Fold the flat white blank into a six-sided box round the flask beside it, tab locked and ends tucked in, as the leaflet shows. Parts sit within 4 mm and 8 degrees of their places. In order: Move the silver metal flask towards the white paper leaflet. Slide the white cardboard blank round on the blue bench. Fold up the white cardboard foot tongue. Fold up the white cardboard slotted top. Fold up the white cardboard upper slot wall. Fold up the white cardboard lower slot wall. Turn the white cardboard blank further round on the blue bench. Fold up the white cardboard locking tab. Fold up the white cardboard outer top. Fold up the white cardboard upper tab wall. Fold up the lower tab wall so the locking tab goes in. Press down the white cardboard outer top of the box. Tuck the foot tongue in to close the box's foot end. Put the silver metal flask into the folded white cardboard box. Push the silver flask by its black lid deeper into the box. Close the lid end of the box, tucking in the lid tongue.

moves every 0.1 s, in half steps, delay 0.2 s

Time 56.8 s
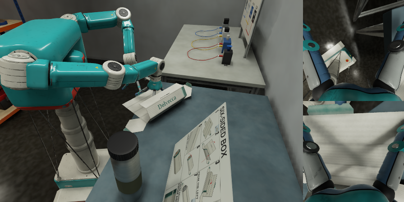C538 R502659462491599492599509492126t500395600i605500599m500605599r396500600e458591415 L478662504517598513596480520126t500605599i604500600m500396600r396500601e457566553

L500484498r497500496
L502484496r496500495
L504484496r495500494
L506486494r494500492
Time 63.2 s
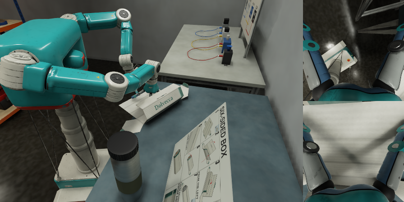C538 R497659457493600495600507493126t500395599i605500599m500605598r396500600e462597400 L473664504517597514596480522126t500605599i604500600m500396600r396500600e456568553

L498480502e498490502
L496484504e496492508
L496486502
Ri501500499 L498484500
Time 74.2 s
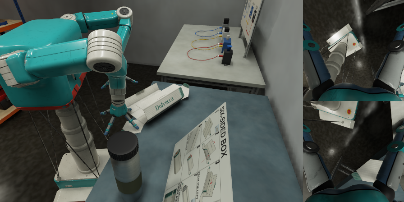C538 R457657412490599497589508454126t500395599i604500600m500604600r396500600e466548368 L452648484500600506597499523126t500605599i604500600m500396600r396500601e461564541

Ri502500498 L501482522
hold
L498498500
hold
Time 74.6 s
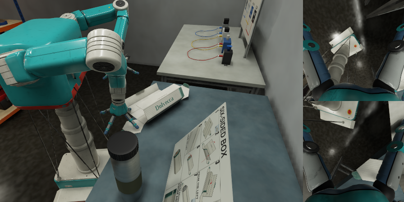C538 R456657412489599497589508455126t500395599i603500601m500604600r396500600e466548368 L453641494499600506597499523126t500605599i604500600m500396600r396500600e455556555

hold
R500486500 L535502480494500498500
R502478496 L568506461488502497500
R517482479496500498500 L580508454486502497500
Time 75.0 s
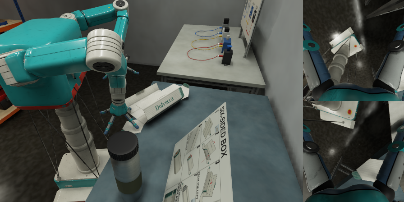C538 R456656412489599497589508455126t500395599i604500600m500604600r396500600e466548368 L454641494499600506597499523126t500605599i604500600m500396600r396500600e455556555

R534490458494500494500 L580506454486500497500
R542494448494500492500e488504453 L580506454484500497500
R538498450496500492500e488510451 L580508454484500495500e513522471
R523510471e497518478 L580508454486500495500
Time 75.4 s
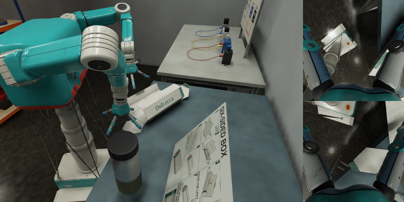C538 R462654406492600494589505454126t500395599i604500600m500604600r396500600e465545364 L472643484502600495597500522126t500605599i604500600m500396600r396500600e457560551

R508522490498500498500 L578506452486502495500
R498528500 L561510439490502496500
R496524500 L541512428494500498500
R498512500 L523506433
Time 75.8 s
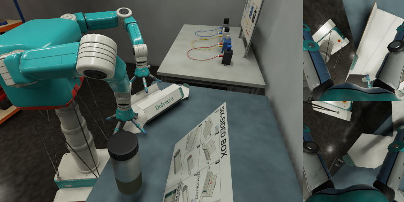C538 R466657400494600492589502454126t500395599i604500600m500604600r396500600e464548358 L489646473504599485598499522126t500605599i604500600m500396600r396500600e460565544

R498508498 L512500451
L505488474
L502478490
Ri501500499 L500482500
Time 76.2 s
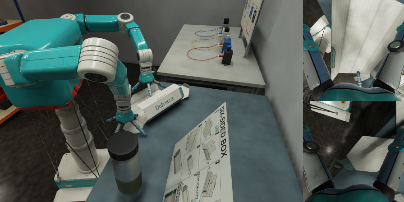C538 R466659401496600495589501455126t500395599i605500599m500604600r396500600e464550358 L494647460504599483598499522126t500605599i604500600m500396600r396500600e463570531

L498494504
L495504518
L490510537
Ri501500498 L477500565502500498500
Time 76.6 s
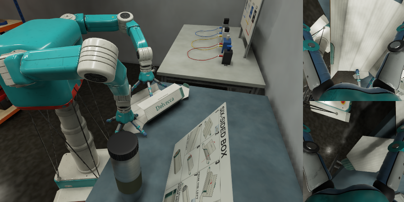C538 R466659401496600495589501455126t500395599i605500600m500604600r396500600e464550358 L494645460505598483598499522126t500605599i604500600m500396600r396500600e463568530

L460488582504500498500
L429486563512498497500
R498502500 L400492535520498495500
Ri501500499 L389494517522500493500
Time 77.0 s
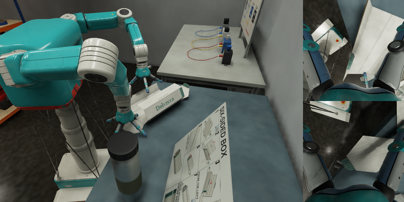C538 R466659401496600495589501455126t500395599i605500599m500604600r396500600e464550358 L487645475506599486597497522126t500605599i604500600m500396600r396500600e461566543

L387496515522498493500e505472478
L387496515524498495500
L394494513522498495500
L434496509514498497500
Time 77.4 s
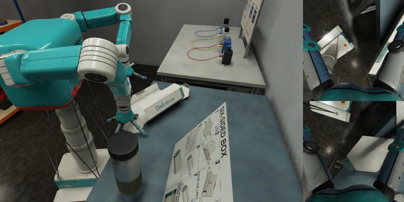C538 R466659401496600495589501455126t500395599i605500599m500604600r396500600e464550358 L463644479512599501597488522126t500605599i604500600m500396600r396500600e460559543

L478498505
Ri502500498 L498498500502500500500
L500498498
hold
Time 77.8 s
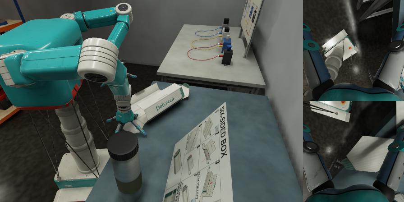C538 R466659401496600495589501455126t500395599i605500599m500604600r396500600e464550358 L452643481513599510596485522126t500605599i604500600m500396600r396500600e462558537

Ri502500497
Ri502500497
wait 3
L497528486500500498500
L497556472502500494500
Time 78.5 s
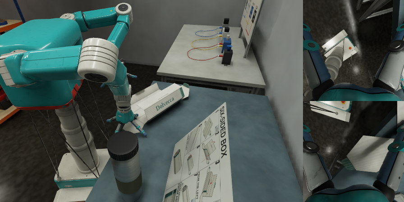C538 R466659401496600495589501455126t500395599i605500599m500604600r396500600e464550358 L452643481514599510596485522126t500605599i604500600m500396600r396500600e462558537

L498566466502500492500
L503566468500500492500e506554452
L513564469e502548458
L523556469500500498500
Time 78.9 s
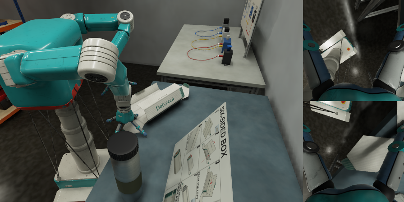C538 R466659401496600495589501455126t500395599i605500599m500604600r396500600e464550358 L452656475517598511596481522126t500605599i604500600m500396600r396500600e464567530

L528534467
L528508467
L519488479
L506476492
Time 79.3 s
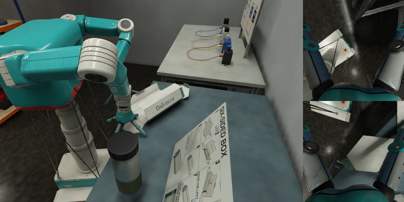C538 R466659401496600495589501455126t500395599i605500599m500604600r396500600e464550358 L457666468519598511595479522126t500605599i604500600m500396600r396500600e464576522

Ri501500499 L502468498498500504500
L502466498496500510500
L504466496497500514500
L506466492497500514500r497500497
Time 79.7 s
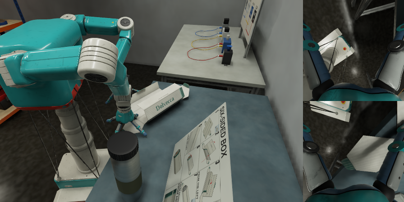C538 R466659401496600495589501455126t500395599i605500599m500604600r396500600e464550358 L459661466516598511596482522126t500605599i604500600m500396600r397500601e464573521

L509468488497500514500r497500496
Ri502500498 L513470485497500514500r496500495
L515474483497498512500r496500494
Ri502500497 L515478481497498512500r496500494
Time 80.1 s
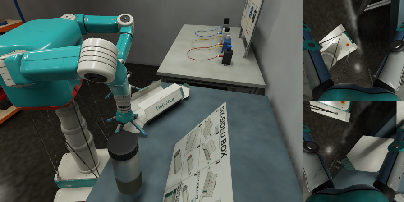C538 R466659401496600495589501454126t500395599i605500599m500604600r396500600e464550358 L460654464506599508597493522126t500605599i604500600m500396600r397500601e464570524

L517482479r495500494
L519488479498500502500r495500493
L519492479r494500492
L517494479
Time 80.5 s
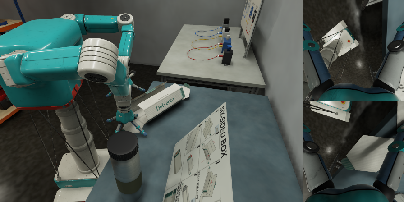C538 R466659401496600495589501454126t500395599i605500599m500604600r396500600e464550358 L464650460499600507598500522126t500605599i604500600m500396600r397500601e464569523

L511496485r494500492
L502496498
L489498513
L477500525r494500492e499492522
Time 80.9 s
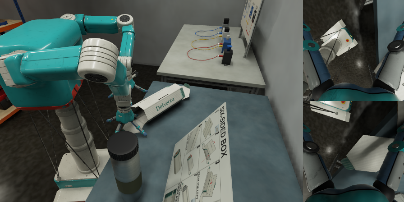C538 R466659401496600495589501454126t500395599i605500598m500604600r396500600e464550358 L467650457499600506598500522126t500605599i604500600m500396600r396500600e464569520

L471508531r494500491e499494524
L469516531
L473526529r495500494
L479524529r498500498
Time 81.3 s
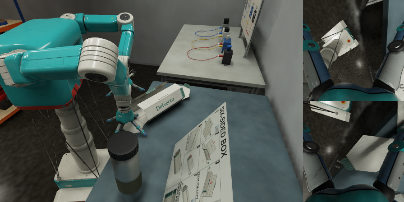C538 R466659401496600494589501454126t500395599i605500598m500604600r396500600e464550358 L462651462499600506598500522126t500605599i604500600m500396600r395500600e464568523

R492502500 L494490550r499500499
R488502501i501500499 L510450576
R486502503 L516430587
R484502503 L514434581
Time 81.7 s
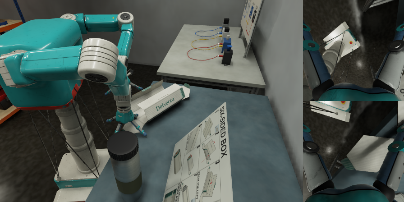C538 R466659401496600495589501454126t500395599i605500598m500604600r396500600e464550358 L460652471499600506597500522126t500605599i604500600m500396600r397500601e463569530

R486504501 L508458550
L503484516
hold
hold
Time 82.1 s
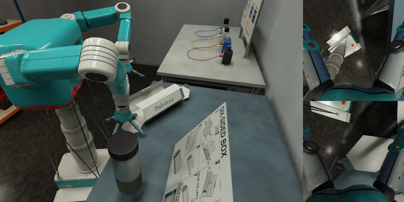C538 R464659402496600495589501454126t500395599i605500599m500604600r396500600e464550358 L462641485499600506598500522126t500605599i604500600m500396600r396500600e459559547

Ri501500498
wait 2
R494480500 L497512486502500496500
R492460498496494502500 L493524470502502490500
R486466495500468504500i501500498 L490528464503502488500
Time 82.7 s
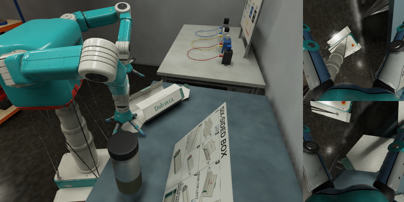C538 R464659401496600495589501454126t500395599i605500598m500604600r396500600e464550358 L462641485499600506598500522126t500605599i604500600m500396600r396500600e459558547

R472484491504442508500i502500498 L490528464503502488500e516514447
R465494490506430510500e493508474 L492530466501502488500e514518449
R465496490506426510500e493510472 L492530466501502486500
R467496488506426510500e493504482 L492530466503502488500
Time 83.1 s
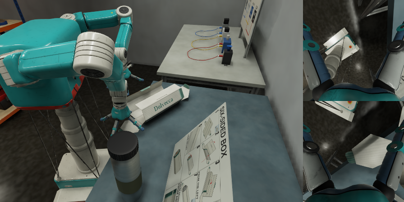C538 R461654400494600494597504475126t500395599i603500601m500604600r396500600e463546356 L461647478507599509597492521126t500605599i604500600m500396600r396500600e462562538

R474494493506430508500e498492498 L496528466504502490500
R501498514506448506500 L500528466502502490500
R532502539504470504500 L503530468500502492500
R554506552502486502500 L509530472500500494500
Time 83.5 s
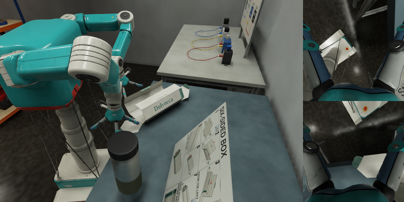C538 R454653398491599495595510529126t500395599i604500600m500604600r396500600e461546352 L460654471515598511597483519126t500605599i604500600m500396600r396500600e464567527

R558506551 L515528473
R536510532 L519528473
R511514512 L521526471
R498520500 L523514469
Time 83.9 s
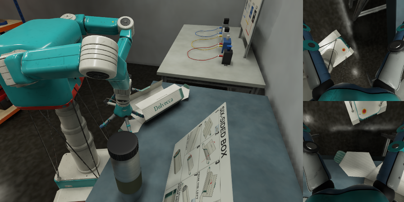C538 R464655408489599496589511543126t500395599i604500600m500604600r396500600e465549360 L463661464520597511596479519126t500605599i604500600m500396600r396500600e464573520

R498522498 L524502467
L517488479
R496508498 L506478492
L504468498500500504500
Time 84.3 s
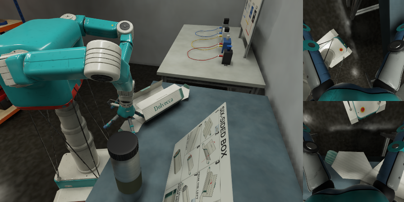C538 R466658409490599497590510543126t500395599i604500600m500605599r396500600e466553362 L468665458520597511596478519126t500605599i604500600m500396600r396500600e463577514

Rm500501499 L502464498498500510500
L506462494497500514500r498500497
L510464490497500514500r497500496
L511468485497500514500r496500495
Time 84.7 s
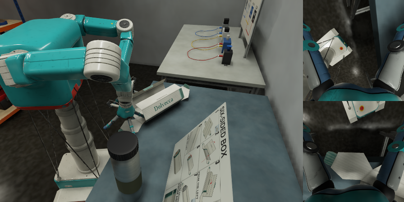C538 R466659409492600498590508543126t500395599i604500600m500605599r396500600e466553362 L469660457516598511597482519126t500605599i604500600m500396600r397500601e464574514

Rm500501498 L511472483497500514500r495500494
L508482490497500514500r494500493
L502494496497500512500r494500492
R498504498m500501499 L494506506
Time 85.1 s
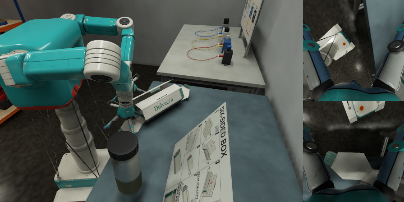C538 R466659409492600498590508543126t500395599i604500600m500605599r396500600e466553362 L471653454505599509598493518126t500605599i604500600m500396600r398500602e464572515

L489514513r494500492
L487520515r495500493
L489522515
L491526512r495500493
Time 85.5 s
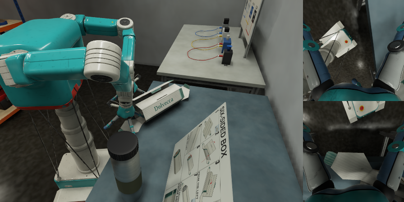C538 R466659409492600498590508543126t500395599i604500600m500605599r396500600e466553362 L470654455500600507598499518126t500605599i604500600m500396600r396500600e464574517

Rm500502498 L493522514r497500496
L500488546r499500498
Rm500502497 L506448584r499500499e500450580
L509428602e493432598
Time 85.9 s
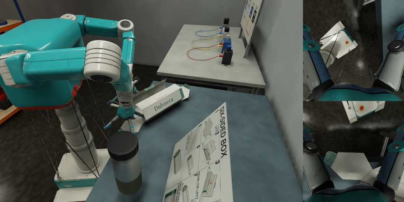C538 R466659409492600498590508543126t500395599i604500600m500605600r396500600e466553362 L468660458500600507598499518126t500605599i604500600m500396600r396500600e463577519

Re502502508 L506432594500500502500
L505456558
hold
hold
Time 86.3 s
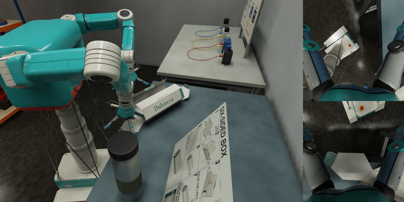C538 R466659409492600498590508543126t500395599i604500600m500605599r396500600e466553362 L469647477500600507598499519126t500605599i604500600m500396600r396500601e462565538

hold
hold
L508504490507506478500
L515512477514514457500
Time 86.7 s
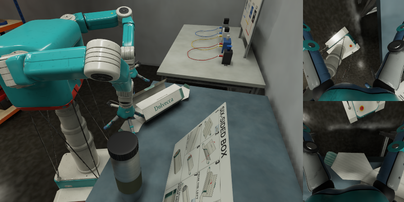C538 R466659409492600498590508543126t500395599i604500600m500605598r396500600e466552363 L470646479500600507598499518126t500605599i604500600m500396600r396500600e461563541

L519514471516516449500
L521514471516516447500
L519514473516518447500
Rm500501499 L519514473516518449500
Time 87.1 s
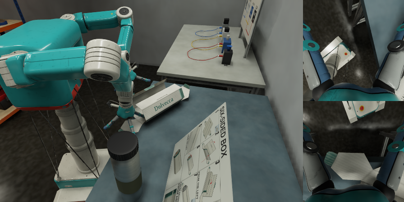C538 R466659409492600498590508543126t500395599i604500600m500605598r396500600e466552363 L473648476525596514596473510126t500605599i604500600m500396600r396500600e463562531

L519514473516516449500
L521514473514516451500
L523506471509512470500
L527496473506510490500
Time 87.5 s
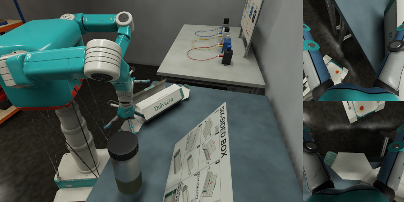C538 R466659410492600498590508543126t500395599i604500600m500605599r396500600e466552363 L478651470561577519579439493126t500605599i604500600m500396600r396500600e464567514

L531482481508518502500
Rm500502498 L533472486510526508500
L535470486511530512500e501450516
L535472484511528514500r498500498
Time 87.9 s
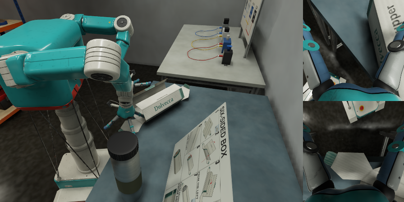C538 R466659409492600498590508543126t500395599i604500600m500605599r396500600e466552363 L484651464572567516569430481126t500605599i604500600m500396600r396500600e463568507

Rm500502497 L527468483519516521500r498500497
Rm500502497 L519464481529504529500
L515464479531498531500
L511468481529496525500r497500496
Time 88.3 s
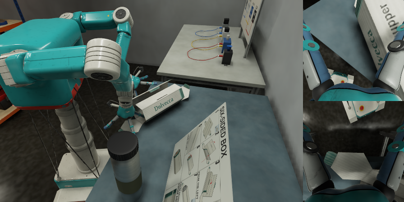C538 R466659410492600497590508543126t500395599i604500600m500605599r396500600e466552363 L492645461567574511571442461126t500605599i604500600m500396600r396500601e463558509

L508480490517498515500r496500495
L502492496r496500494
hold
Lr495500494
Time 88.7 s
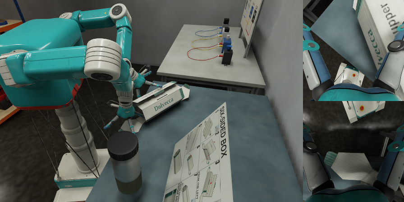C538 R466659409492600497590508543126t500395599i604500600m500605598r396500600e466552363 L494639458553581527580464452126t500605599i604500600m500396600r397500601e461554502

hold
Lr495500493
hold
Lr495500493
Rm500501499 L500498498
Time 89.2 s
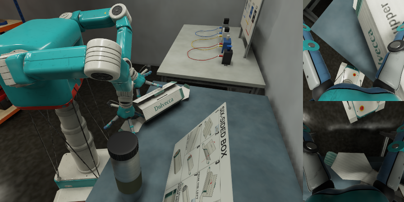C538 R466659409492600497590508543126t500395599i604500600m500605598r396500600e466552363 L494639458552581527580464452126t500605599i604500600m500396600r396500600e461554502

L504496496500502504500r495500493
L508496494502504508500
L510496494502504510500
L510496494500504510500
L510496494500504508500r495500492
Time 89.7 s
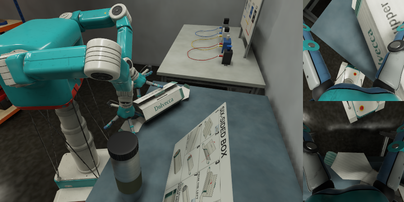C538 R466659410492600498590508543126t500395599i604500600m500605599r396500600e466552363 L495639457550582527580467450126t500605599i604500600m500396600r395500600e461554502

L510496494500504508500
L510498492500506510500
Rm500502498 L508498494500504510500r495500492
L504496496
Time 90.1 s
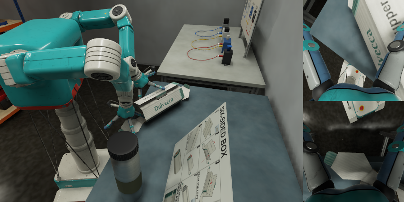C538 R466659409492600498590508543126t500395599i604500600m500605599r396500600e466552363 L497639456546585526580473447126t500605599i604500600m500396600r395500599e461555502

Lr495500492
Rm500502497 Lr495500492
Lr495500492
Lr495500492
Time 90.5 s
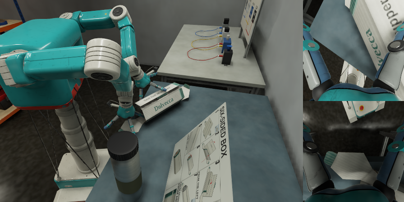C538 R466659410492600498590508543126t500395599i604500600m500605599r396500600e466552363 L498639455542587526580477445126t500605599i604500600m500396600r395500599e461556502

Lr494500491
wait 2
L500498500500502500500
L500500500
L500500500500502502500
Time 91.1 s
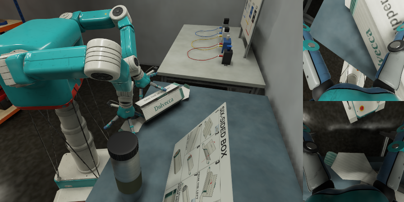C538 R466659409492600497590508543126t500395599i604500600m500605598r396500600e466552363 L498639455543587526580477445126t500605599i604500600m500396600r395500599e461556502

L502500500500502504500
L502500500500502506500
L502500500
L502500500500502504500r494500491
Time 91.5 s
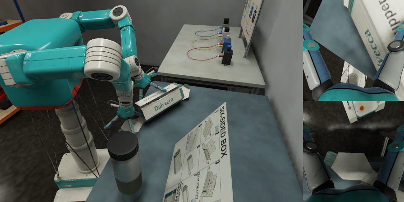C538 R466659409492600497590508543126t500395599i604500600m500605598r396500600e466552363 L498639455541588525580479443126t500605599i604500600m500396600r395500599e462556502

L500500500500502504500r494500490
Lr494500490
Rm500501499 Lr494500490
Lr494500490
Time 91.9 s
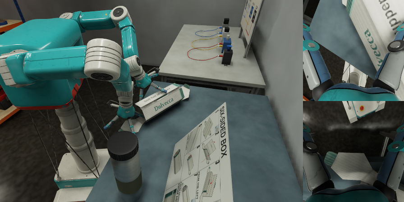C538 R466659409492600497590508543126t500395599i604500600m500605598r396500600e466552363 L498640455539589525579481442126t500605599i604500600m500396600r395500599e462557503

Lr494500490
Lr494500490
Lr494500490
Lr494500490
Lr494500490
Rm500501498 Lr494500490
L500498500500502502500r494500490
Rm500501498 L502500500r494500490
L502502500500502504500r494500490
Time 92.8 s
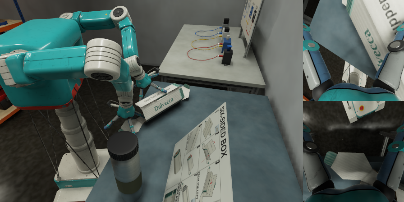C538 R466659409492600498590508543126t500395599i604500600m500605599r396500600e466552363 L498640455539589525579481442126t500605599i604500600m500396600r395500599e462557503

L500502500500502506500r494500489
Lr494500489
L500500500500500504500r494500489
Lr494500489
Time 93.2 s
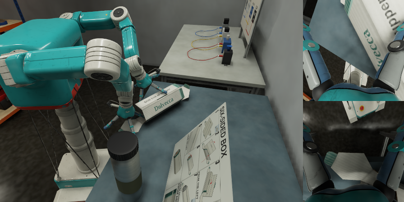C538 R466659409492600497590508543126t500395599i604500600m500605598r396500600e466552363 L499640455537590524579484440126t500605599i604500600m500396600r395500599e462557503

Lr494500489
Lr494500489
Lr494500489
L498496500504502496500r494500489
